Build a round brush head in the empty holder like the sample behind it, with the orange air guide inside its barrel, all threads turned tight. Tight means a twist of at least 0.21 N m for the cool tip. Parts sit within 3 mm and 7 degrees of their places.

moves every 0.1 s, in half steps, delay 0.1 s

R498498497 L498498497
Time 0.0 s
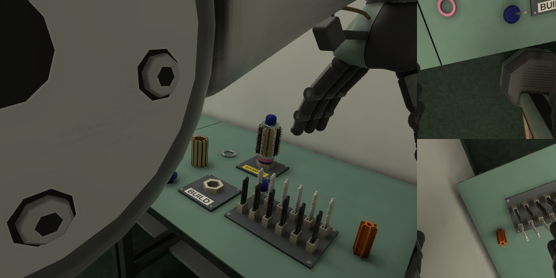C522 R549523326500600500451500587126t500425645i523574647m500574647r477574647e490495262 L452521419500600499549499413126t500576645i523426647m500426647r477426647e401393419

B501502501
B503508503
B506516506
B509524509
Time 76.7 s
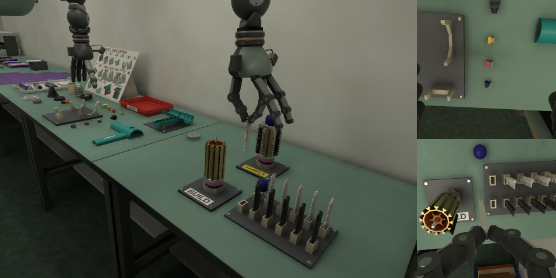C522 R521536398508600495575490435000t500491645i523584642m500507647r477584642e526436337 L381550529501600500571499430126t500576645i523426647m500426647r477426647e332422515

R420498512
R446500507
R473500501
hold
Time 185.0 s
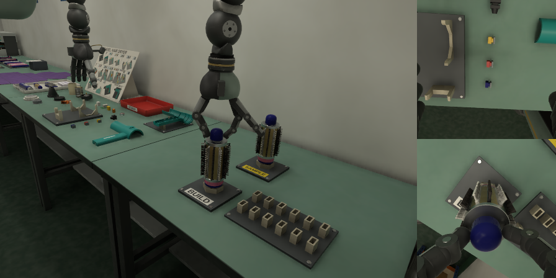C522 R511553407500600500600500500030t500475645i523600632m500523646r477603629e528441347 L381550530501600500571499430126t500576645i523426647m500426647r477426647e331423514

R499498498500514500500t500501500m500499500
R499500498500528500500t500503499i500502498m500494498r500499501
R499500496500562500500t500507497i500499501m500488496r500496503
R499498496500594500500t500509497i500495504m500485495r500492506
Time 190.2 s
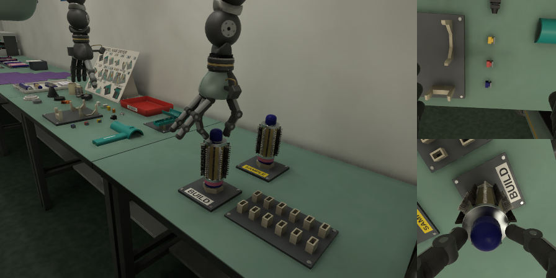C522 R510553406500600500421500439039t500471645i523602629m500527646r477603629e528449343 L381550530500600499571499430126t500576645i523426647m500426647r477426647e331423514

R499498498500382500500
R499500498501382502500
R499498498502382501500e500486506
R499498498502380499500
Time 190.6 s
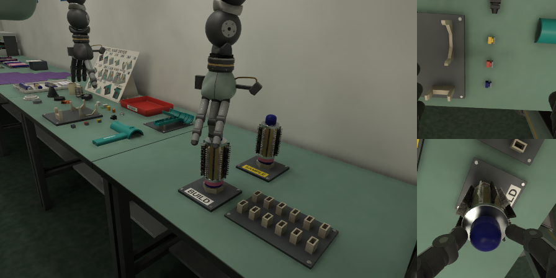C522 R510553406500600500507500400039t500471645i523602629m500527646r477603629e528446344 L381550530501600500571499430126t500576645i523426647m500426647r477426647e331423514

R499498498502380499500
R501500498500382500500
R501500498500380500500e501486510
R499498498502382501500
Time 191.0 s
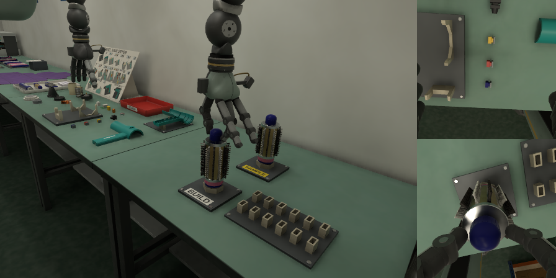C522 R511553406500600500575500434039t500471645i523602629m500527646r477603629e528444345 L381550529500600499571499430126t500576645i523426647m500426647r477426647e331423514

R498498501502382501500
R499500498500392500500
R499498498500432500500
R499498498500474500500
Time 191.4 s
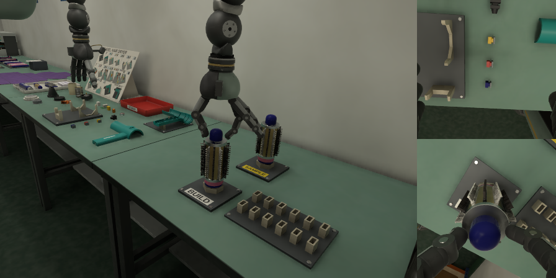C522 R511553407500600500600500501039t500471645i523602629m500527646r477603629e528442346 L381550530501600500571499430126t500576645i523426647m500426647r477426647e331423514

hold
hold
Rt500502500m500499500
R498498499500502500500t500505500m500495500
hold
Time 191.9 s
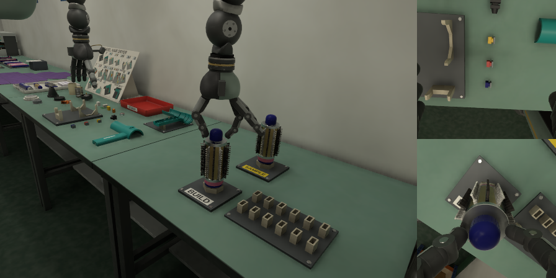C522 R511553407500600500600500502036t500472645i523602629m500526646r477603629e528442346 L381550530501600500571499430126t500576645i523426647m500426647r477426647e331423514

R499500498500504500500t500505500m500495500
R499500498t500505500m500495500
R499498498502506499500t500500501m500495500
R499498498502514499500t500502499i500500501m500496499e499494504
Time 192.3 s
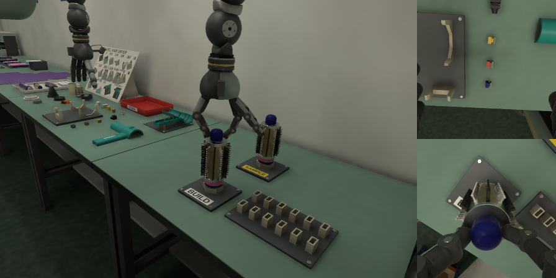C522 R510553407500600500600500499029t500476645i523602629m500522647r477603629e528443346 L381550530501600500571499430126t500576645i523426647m500426647r477426647e331423514

R499500498500530500500t500506498i500498502m500491497r500497502
R499500498498562501500t500511496i500494505m500487495r500494505
R499500498500594500500i500494505m500487495r500494505
R499500496500608500500t500511497i500494505m500486495r500494505
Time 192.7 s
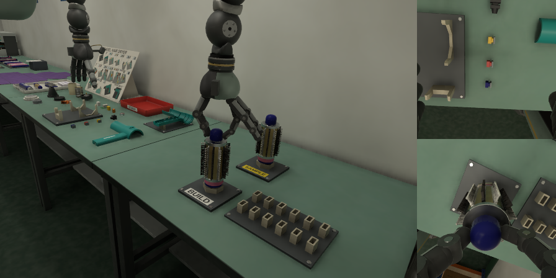C522 R511553407500600500590500457027t500477645i523598632m500521646r477598633e528443346 L381550530501600499571499430126t500576645i523426647m500426647r477426647e331423514

R499498496500612500500i500494505r500494505
R499500498499612498500i500493505r500493505e501506502
R499500498499614498500i500493505r500493505
R499498498500612500500i500493504r500493504
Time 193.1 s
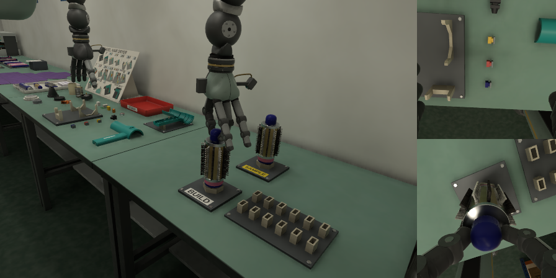C522 R510553407501600500529500404026t500477645i523591638m500521646r477591638e528445344 L381550529501600500571499430126t500576645i523426647m500426647r477426647e331423514

R499500498500612500500i500493504r500494504
R499500498498612501500i500493504r500495503e501508504 Le504498501
R498500499498614501500i500493504r500495503
R498498499500612500500i500493503r500497501
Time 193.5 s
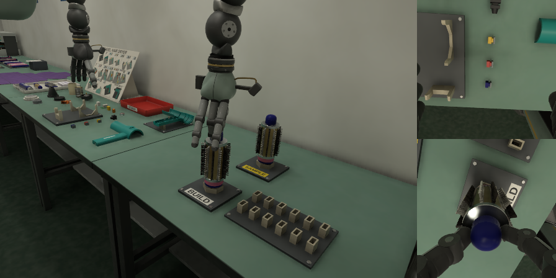C522 R510553407500600500448500415026t500477645i523584642m500521646r477585642e528448344 L381550530501600500571499430126t500576645i523426647m500426647r477426647e331423514

R499500498499612498500
R499500498500612500500i500496501r500498501e501506502
R499498498500612500500r500496502
R499498498500612500500
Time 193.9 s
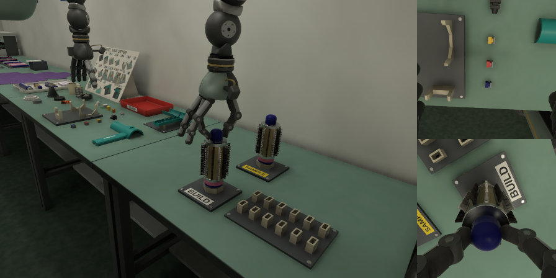C522 R510553407500600500402500481026t500477645i523578645m500521646r477582644e528450343 L381550530501600500571499430126t500576645i523426647m500426647r477426647e331423514

R499500498498612501500
R499500498498612501500e501506502
R499500498499612498500
R499498498499610498500
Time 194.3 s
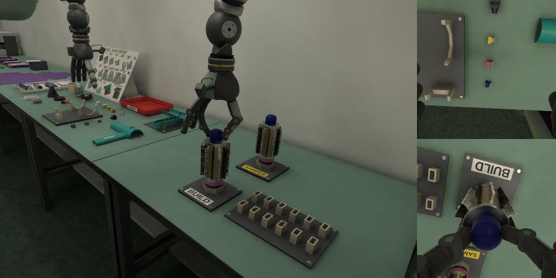C522 R510553407500600500420500560026t500477645i523577645m500521646r477579645e528452342 L381550530501600500571499430126t500576645i523426647m500426647r477426647e331423514

R499498498500612500500e499508498
R499500498500614500500
R499498498500614500500
R499498498500610500500e499506504
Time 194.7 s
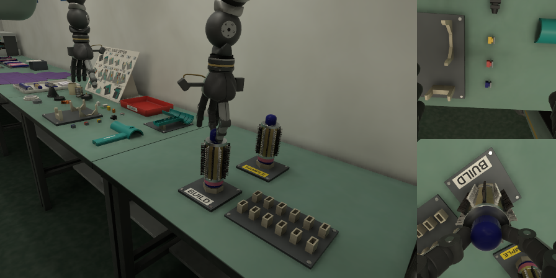C522 R510553407500600500501500600026t500477645i523577645m500521646r477579645e527454341 L381550530501600500571499430126t500576645i523426647m500426647r477426647e331423514

R499500498500612500500
R499498498500612500500
R499498498498606501500
R499500498500566500500
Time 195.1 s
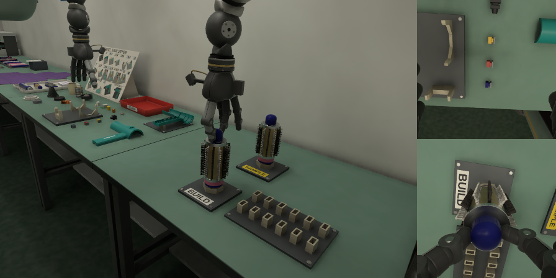C522 R510553407500600500566500576026t500477645i523577645m500521646r477579645e527456340 L381550530501600500571499430126t500576645i523426647m500426647r477426647e331423514

R499500498500526500500
hold
hold
R501498498500514500500t500508498m500489497r500499500e501492504
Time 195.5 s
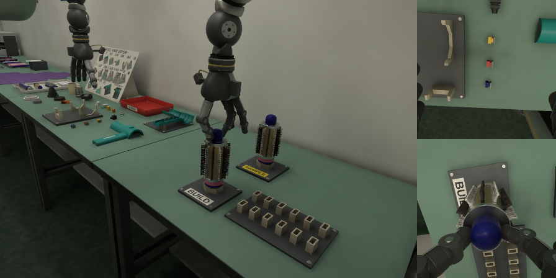C522 R510553407500600500574500567026t500477645i523577645m500521646r477579645e527456340 L381550530501600500571499430126t500576645i523426647m500426647r477426647e331423514

R501498498500528500500t500503499m500496499
R499500498500526500500t500499500m500501500r500501500
R499500498500508500500r500501500
R499500498500458500500t500499500
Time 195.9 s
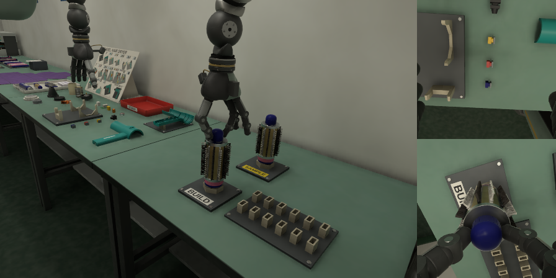C522 R511553407500600500580500560030t500476645i523577645m500523646r477579645e527455340 L381550530501600500571499430126t500576645i523426647m500426647r477426647e331423514

R499500498500408500500t500499500m500501500
R498498499502386499500t500497500i500503499m500503500r500503499
R498498499502380499500t500495500m500505500e502488506
R498498499500382500500m500504500
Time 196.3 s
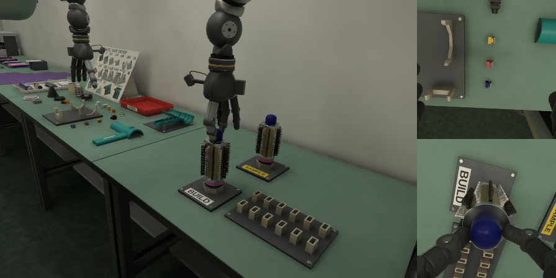C522 R511553407500600500521500598034t500473645i523579644m500525647r477582644e527454341 L381550530500600500571499430126t500576645i523426647m500426647r477426647e331423514

R499498498500382500500t500498500i500509496m500502500r500507495
R499500496500380500500t500499500i500515491r500512492e502490506
R499500496500382500500i500516490r500512492
R498498499501380502500i500513491r500513491
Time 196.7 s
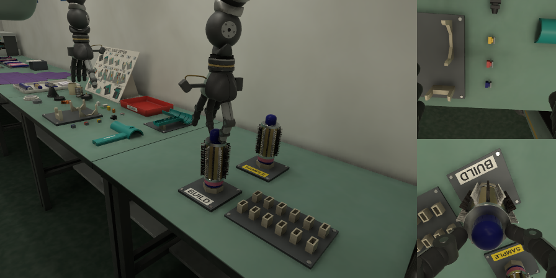C522 R511553407500600500438500578038t500471645i523591637m500527647r477591638e528452342 L381550530500600500571499430126t500576645i523426647m500426647r477426647e331423514

R498498499501380502500i500509493r500510492
R499498498502382499500i500507495r500508494e501488504
R499498498502382499500
R499500498500382500500
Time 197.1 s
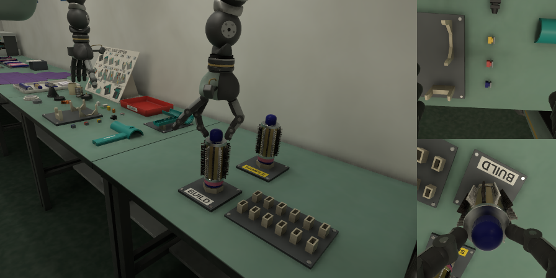C522 R510553407500600500400500501038t500471645i523602630m500527647r477601630e528450343 L381550530501600500571499430126t500576645i523426647m500426647r477426647e331423514

R499500498500382500500i500501499r500501499e500488506
R499498496501380502500
R499498496501382502500
R499500498502380499500
